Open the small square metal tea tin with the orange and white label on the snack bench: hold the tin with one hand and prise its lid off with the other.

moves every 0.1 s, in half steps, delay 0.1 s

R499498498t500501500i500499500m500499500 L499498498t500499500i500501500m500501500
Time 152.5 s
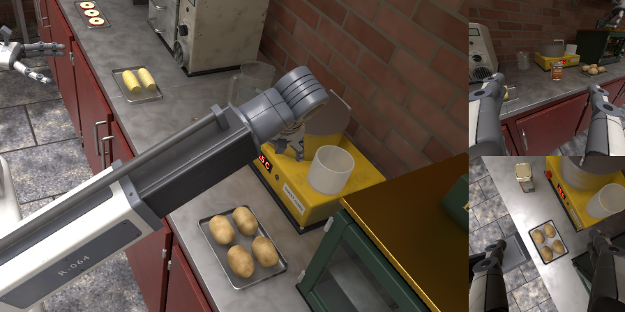C543 R538644412498590544600498508126t500425646i512574647m488574647e520600374 L401673506599511505504503400126t500575645i512426647m488426647e350664480

R494508509504500500500t500509500i500491500m500491500 L512498497498502504500t500491500i500509500m500509500
R486522523511500502500t500510502i500497501m500497501 L531500497493504512500t500488500i500512500m500512500
R478540540518498502500t500518505i500487504m500487504 L556502497489504519500t500491500i500506500m500506500
R471554555525498503500t500502499i500497499m500497499 L572504496485506524500t500490502i500507502m500507502
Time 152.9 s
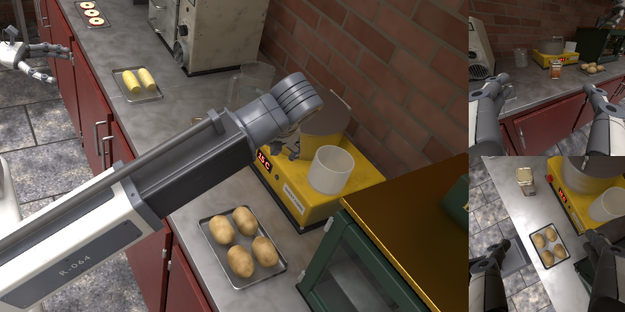C543 R536647416497588548600499508118t500433647i512569647m488569647e519602374 L405674506599517502502499400113t500566646i512436647m488436647e352662481

R466564562528498503500i500498499m500498499 L585506495484506530500t500501500i500503500m500503500
R465568563531498504500 L593506492486506533500t500500499
R465572563533498503500t500499499i500499499m500499499 L599506491487506535500t500501499
R465574563533498503500t500507502i500494501m500494501 L602506489490504535500t500487501i500508501m500508501
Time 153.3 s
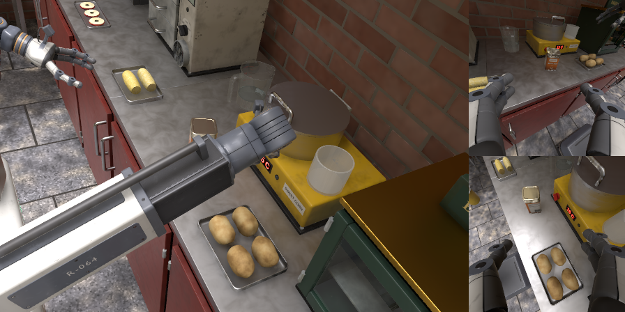C543 R529661430494575565600499509113t500435646i512565647m488565647e513619376 L424676505592538495499488401107t500563646i512440647m488440647e369654483

R466576562532498505500t500525503i500481503m500481503 L606506486492502536500t500470501i500521501m500521501
R466576562532498505500t500505501i500497501m500497501 L606506484496502534500t500494501i500505501m500505501
R468578561531498504500t500516500i500488501m500488501 L606506484499500532500t500510498i500493498m500493498
R467580559531498504500t500487497i500509497m500509497 L607506481502498532500i500486498m500486498
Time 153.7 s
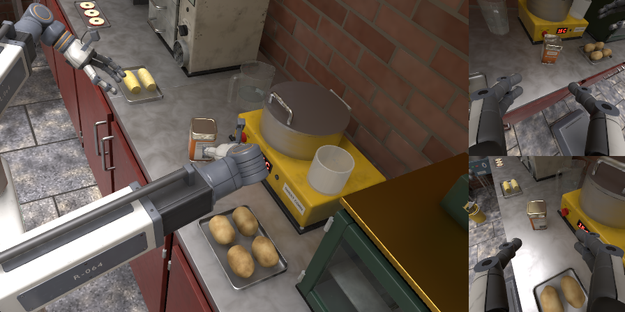C543 R522677444491558581599500511089t500449648i512554649m488554649e508641379 L446679502579560490501483401078t500546648i512451648m488451648e392645483

R469580558533498503500 L607504481505498530500
R469580558533498503500 L607500478507496526500
R471576555528498503500 L606500476510494522500t500501500
R473570546525498503500 L605498475511494521500
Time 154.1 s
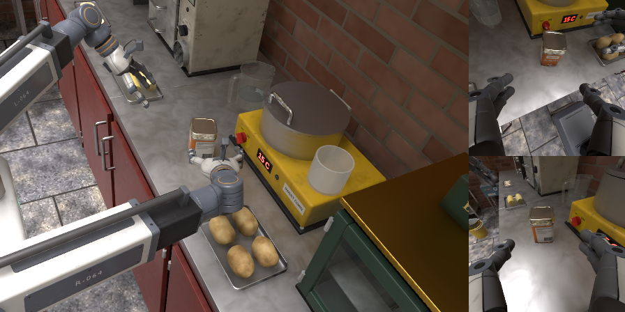C543 R515694458489538592599500512106t500438646i512561647m488561647e504664384 L469680497565576494506487401105t500562645i512439646m488439646e417639479

R478554536521500503500 L599498476513494516500
R484538527516500502500 L587496477512494511500
R491522515510498501500 L568496480511496510500
L551494483509496506500
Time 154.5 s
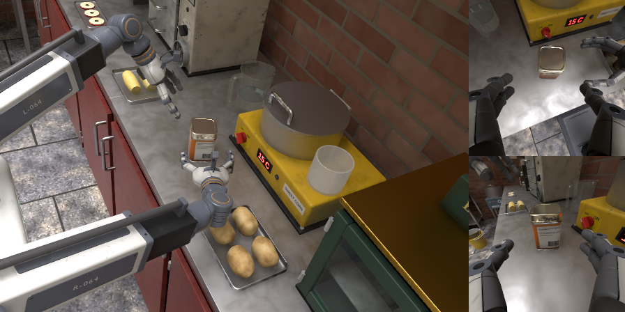C543 R511704465488526596599500512108t500437646i512562646m488562646e502681389 L487681493556583503511496401106t500562646i512439646m488439646e439635471

R497498499500500500500 L528496489
hold
L499498498
hold
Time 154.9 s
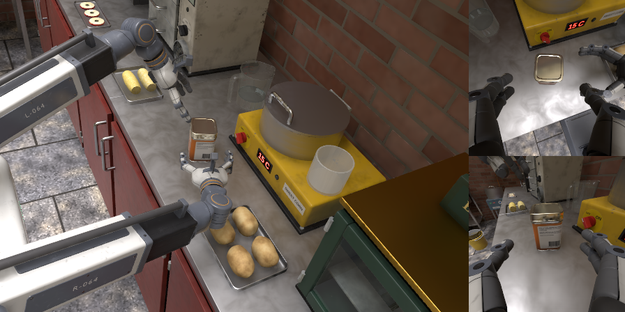C543 R511706465488524596599500513108t500437646i512562646m488562646e501683390 L495680491554584507513500401106t500562646i512439646m488439646e446634468

hold
hold
L499496498
R498494497 L498494497
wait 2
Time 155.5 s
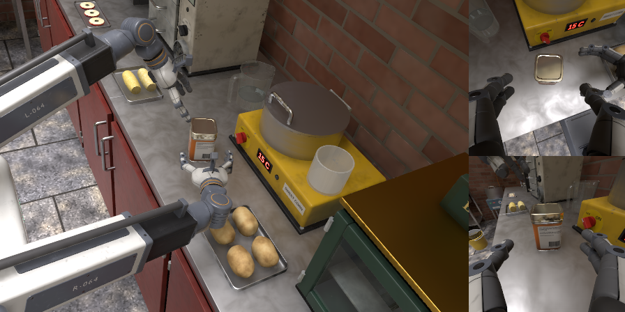C543 R511705465488524596599500513108t500437646i512562646m488562646e501683390 L494680491554584507513500401106t500562646i512439646m488439646e446634468

hold
R498508511 L504504500t500495500i500505500m500505500
R496520524 L511510498t500489501i500508501m500508501
R496528538 L518518498t500496500i500503500m500503500
R496528548 L522522498t500489501i500509501m500509501
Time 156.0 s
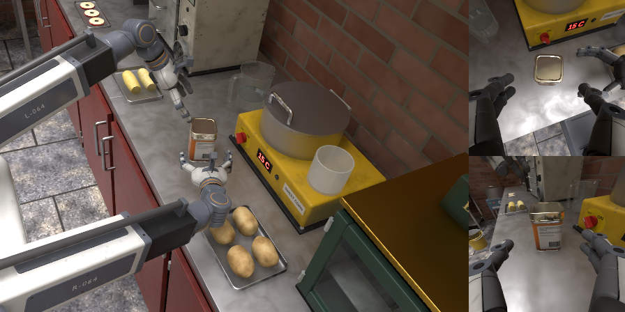C543 R511707468488524596599500513108t500437646i512562646m488562646e501685392 L496681491554584507513500401099t500558646i512442647m488442647e447635468

R494524557 L523526499t500476499i500519500m500519500
R491518560t500504500i500496500m500496500 L523528499t500501500i500503500m500503500
R490512559t500511501i500492501m500492501 L521526499t500509499i500494499m500494499
R492508550t500504500i500496500m500496500 L516522499
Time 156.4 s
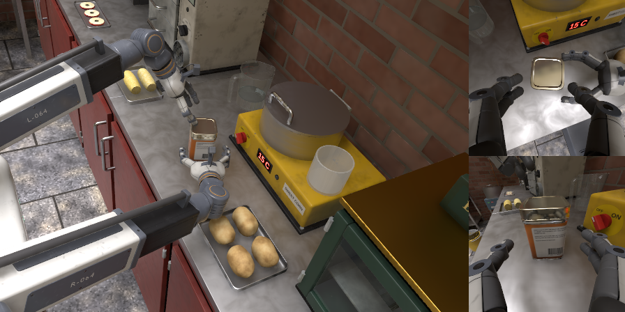C543 R510713480487524596599500513107t500438646i512562646m488562646e502690403 L501687491554584507513500401068t500541646i512456647m488456647e451639468

R492502536t500502500i500495500m500495500 L512514500
R495500522 L508508497i500497500m500497500
R497498509t500501500
Rt500501500 L499500498
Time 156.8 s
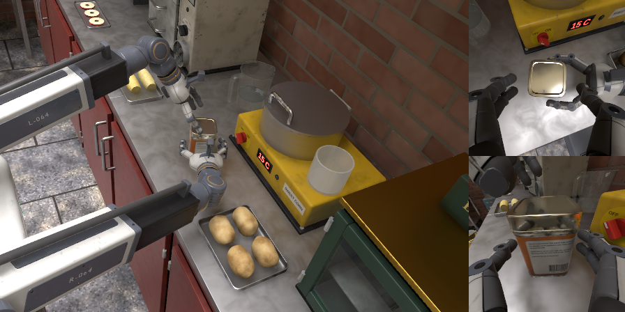C543 R508715488487524596599500513095t500443646i512555646m488555646e501691411 L504691491554584507513500401095t500557646i512445646m488445646e454643469

Rt500510501i500490501m500490501
Rt500502499i500496500m500496500
Rt500509499i500489500m500489500
Rt500507500i500489500m500489500
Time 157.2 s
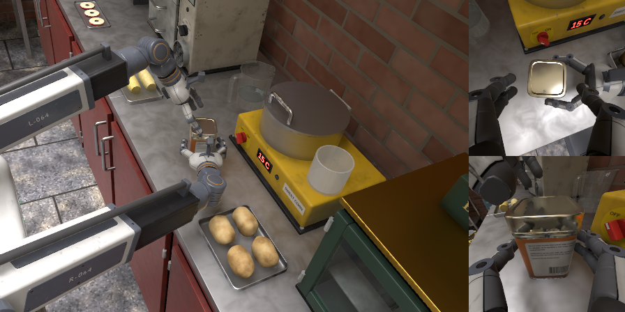C543 R508715489488524596599500513084t500449646i512549647m488549647e501692411 L504692491554584507513500401096t500557646i512444647m488444647e454643469

Rt500508500i500488500m500488500
Rt500507500i500495500m500495500
Rt500502500i500496500m500496500
Rt500518498i500485498m500485498
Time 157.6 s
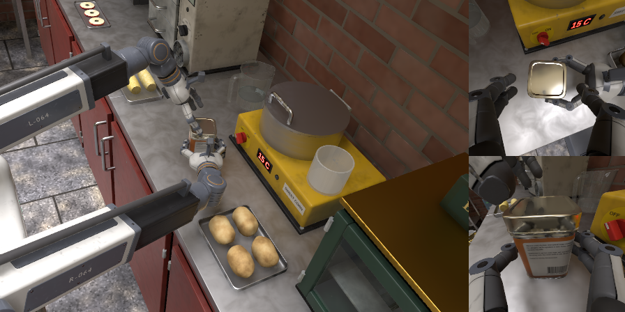C543 R508715489488524596599500513071t500453646i512541647m488541647e501692411 L504692491554584507513500401096t500557646i512444647m488444647e454643469

Rt500533493i500473494m500473494
Rt500538490i500470493m500470493
Rt500540489i500467492m500467492
Rt500541488
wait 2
L503504498
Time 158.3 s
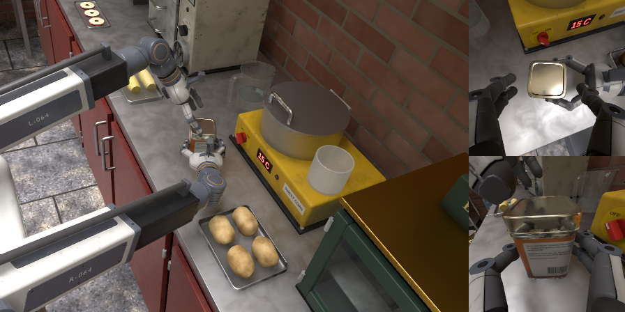C543 R508715489488524596599500513067t500456645i512540646m488539646e501692411 L504692491554584507513500401096t500557646i512444647m488444647e454643469

L507512500
L512518500
L514522500
L513524499
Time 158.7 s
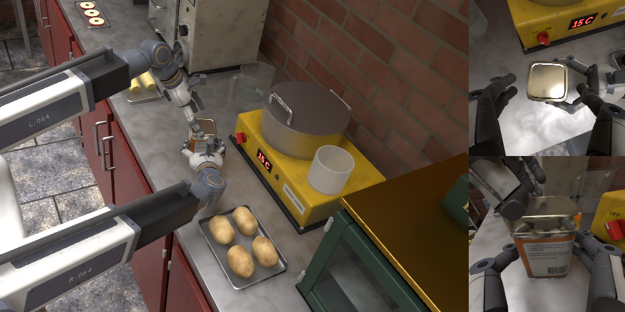C543 R508715489488524596599500513067t500456645i512540646m488539646e501692411 L505694491554584507513500401096t500557646i512444647m488444647e455645469

L510522501t500496500i500504500m500504500
L507516500t500489501i500507501m500507501
L506510498t500497500i500503500m500503500
L503504498t500489500i500507500m500507500
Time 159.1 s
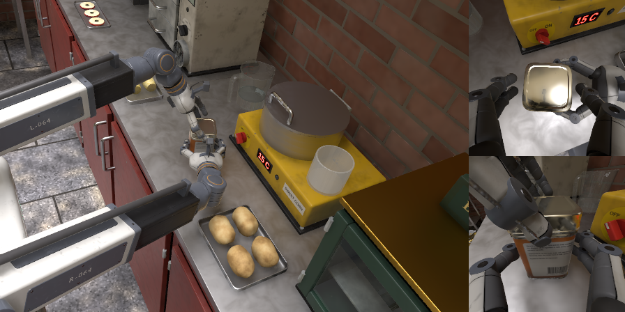C543 R508715489488524596599500513067t500456645i512540646m488539646e501692411 L508699492554584507513500401090t500553646i512447647m488447647e457649470

Lt500478498i500517500m500517500
Lt500469496i500523499m500523499
Lt500470494i500522498m500522498
R499498498 Lt500463491i500527496m500527496
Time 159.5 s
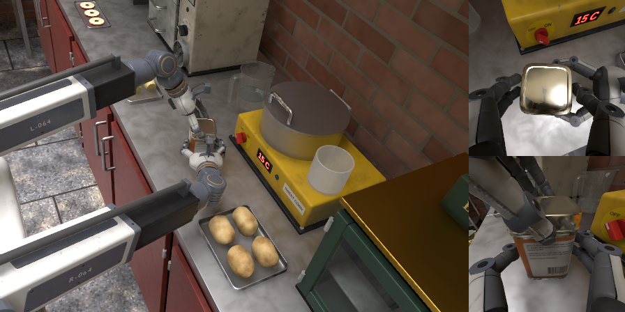C543 R508715489488524596599500513067t500456645i512540646m488539646e501692411 L509700492554584507513499401076t500546646i512453647m488453647e458650470

L498494501
L498490501t500458488i500533494m500533494
L500484500t500459488
L499480498
L499476498
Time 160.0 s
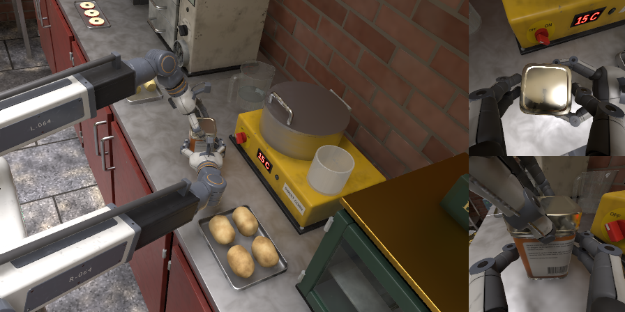C543 R508715489488524596599500513067t500456645i512540646m488539646e501691411 L509700492554584506513499401075t500545646i512453647m488453647e458649470

L497472499
R499498498 L497476499
L499472498
L499470498
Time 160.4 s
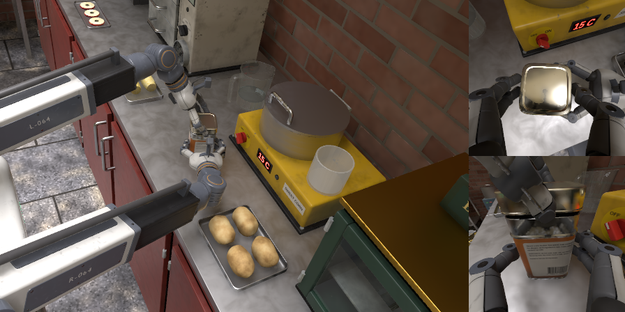C543 R508715489488524596599500513067t500456645i512540646m488540646e501692411 L509695492554584507513500401075t500545645i512453647m488453647e458646470

L498470497
L499476498
hold
hold
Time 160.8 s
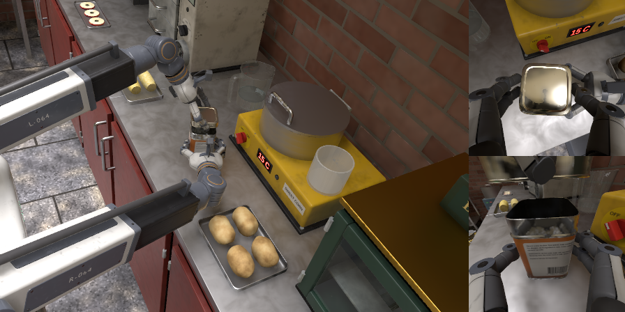C543 R508715489488524596599500513067t500456645i512540646m488540646e501692411 L509690492554584507513500401075t500545645i512453647m488453647e458641470

hold
Rt500521497i500482497m500482497 L478496514501500502500
Rt500499500i500499500m500499500 L459494532500500504500
Rt500499500i500501500m500501500 L441494548500500507500
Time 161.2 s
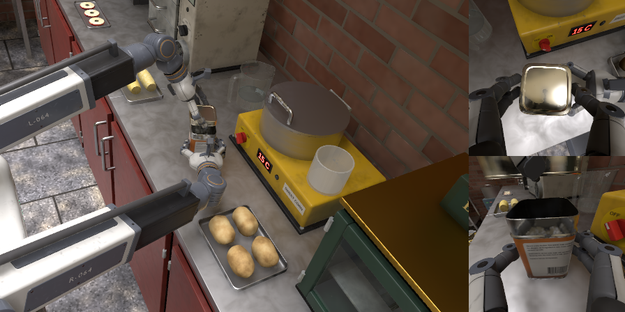C543 R508715489488524596599500513067t500455645i512540647m488540646e501692411 L506689494553584507513500401075t500545645i512453647m488453647e457641471

Rt500498500i500503500m500503500 L432496556498500508500
Rt500498500i500504500m500504500 L425498561498500508500
Rt500493500i500510500m500510500 L424506559499500510500
Rt500484500i500517500m500517500 L434532552499500510500
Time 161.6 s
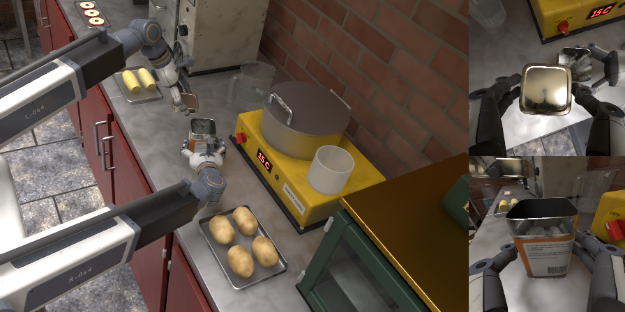C543 R508715489488524596599500513074t500452645i512543647m488543647e501692411 L491690507548587506513500401075t500545645i512453647m488453647e449639481

Rt500483500i500520500m500520500 L448560541499500510500
R501496490t500488500 L469582522499500510500
R501494480 L488592508499500510500
R504490462t500499500 L497590499500498507500
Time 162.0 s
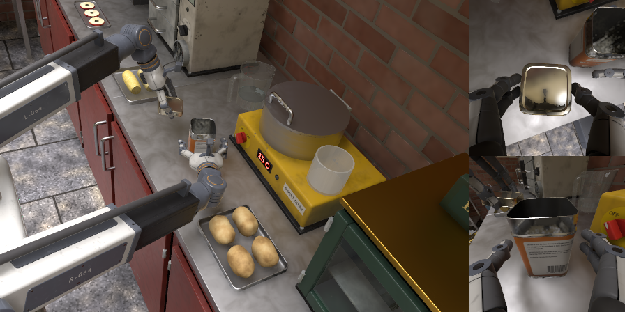C543 R509715488488524596599500513111t500435645i512563647m488563647e502692411 L482704514542591505513500401075t500545645i512453647m488453647e443647489

R507486445 L499578498500498507500
R507482434 L500560496499500506500
R508478431 L501542497500500504500
R509470432 L499524498
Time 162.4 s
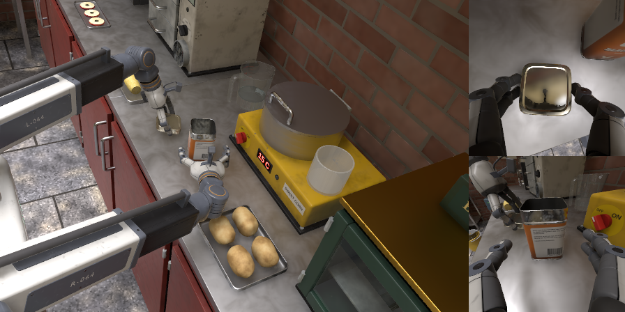C543 R510712476488524596599500513112t500435645i512564647m488564647e502689402 L482720514538592505513500401075t500545645i512453647m488453647e445661490

R507466441 L499512498t500469494i500526497m500526497
R503476465 L499504498t500489499i500509500m500509500
R501488487 Lt500501500i500499500m500499500
R501496497 Lt500502500i500498500m500498500
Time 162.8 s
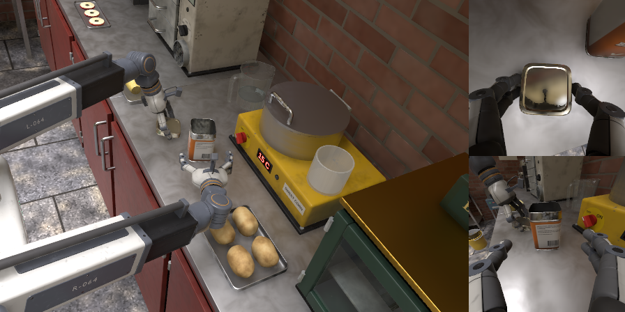C543 R511707467488524596599500513112t500435645i512564647m488564647e502685391 L482723514537593505513500401075t500546645i512453647m488453647e446664490

Lt500503500i500497500m500497500
Lt500503500i500496500m500496500
Lt500509500i500492500m500492500
Lt500507501i500495500m500494500
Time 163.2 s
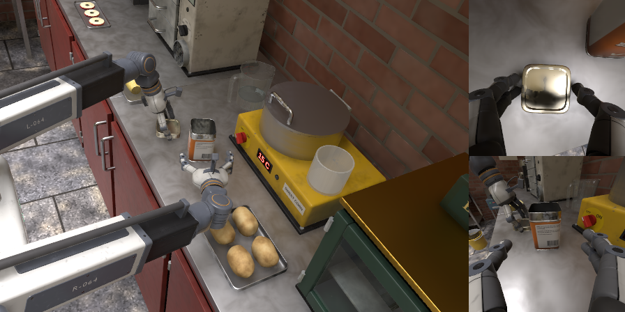C543 R511707466488524596599500513112t500435645i512564647m488564647e502684391 L482723514537593505513500401083t500550645i512449647m488449647e446664490

Lt500505500i500498499m500498499
hold
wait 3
R501482480 L499484498t500506500i500493500m500493500
R502468463 L498468497
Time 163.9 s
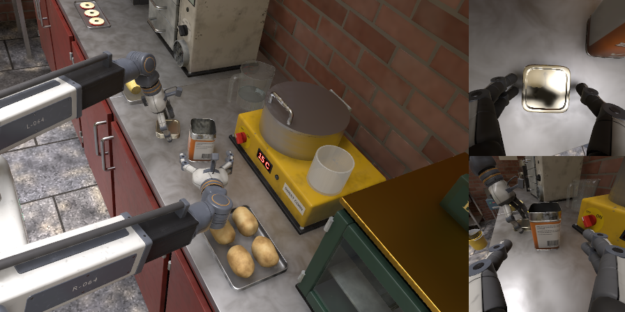C543 R511707466488524596599500513112t500435645i512564647m488564647e502684391 L482723514537593505513500401093t500556645i512446646m488446646e446664490

R503466460 L495450496500500493500
R504476469 L491438497501500483500
R502486484 L484430498503500475500
L481428496505500471500
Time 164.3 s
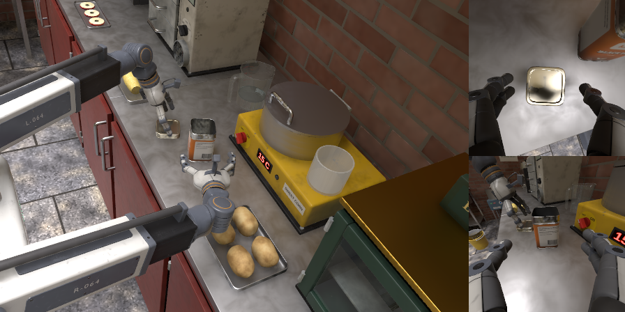C543 R512702460488524596599500513112t500435645i512564647m488564647e502680385 L482714514542590506513500401105t500561645i512440646m488440646e443658489

L478434495506500472500
L478442495503500475500
L483454496503500479500
L488466496502500484500
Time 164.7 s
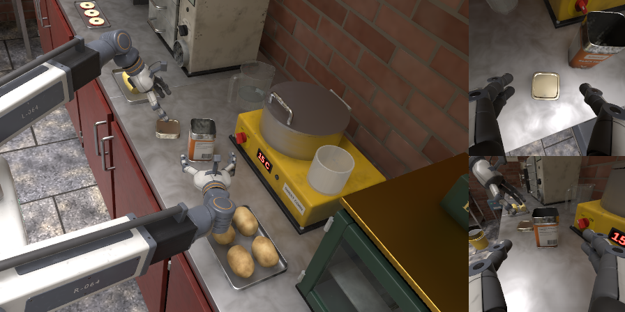C543 R512701459488524596599500513112t500435645i512564647m488564647e502679384 L478700514559580508513500401105t500562645i512439646m488439646e430651486

L493480497502500492500
hold
L499496498
hold
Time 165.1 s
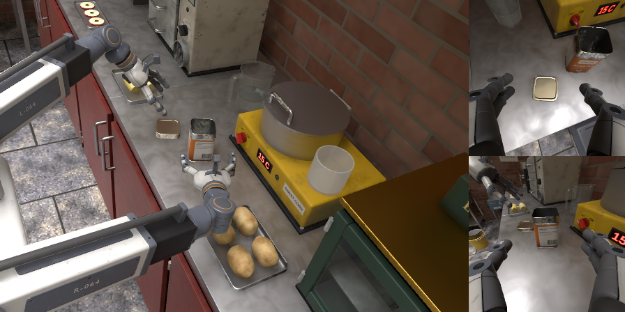C543 R512701459488524596599500513112t500435645i512564647m488564647e502679384 L476696514565576509513500401105t500562645i512439646m488439646e426650485

hold
hold
hold
hold
hold
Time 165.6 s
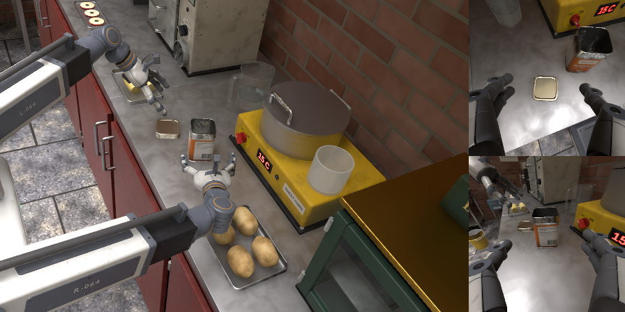C543 R512701459488524596599500513112t500435645i512564647m488564647e502679384 L476696514565576509514500401105t500562645i512439646m488439646e426650485

hold
hold
hold
hold
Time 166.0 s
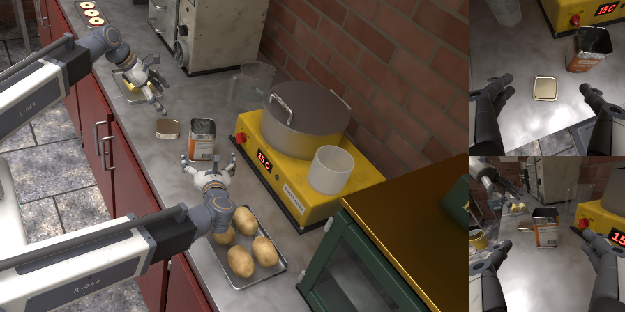C543 R512701459488524596599500513112t500435645i512564647m488564647e502679384 L476696514565576509513500401105t500562645i512439646m488439646e426650485

hold
hold
hold
hold
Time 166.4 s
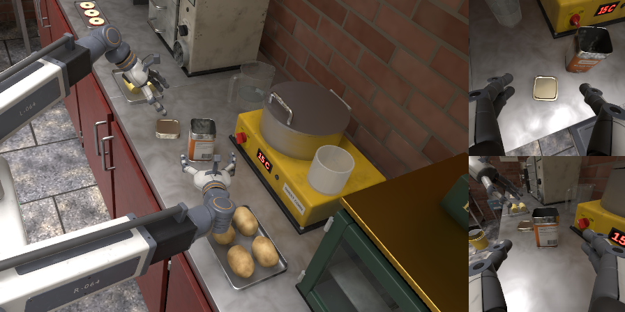C543 R512701459488524596599500513112t500435645i512564647m488564647e502679384 L476696514565576509513500401105t500562645i512439646m488439646e426650485

done
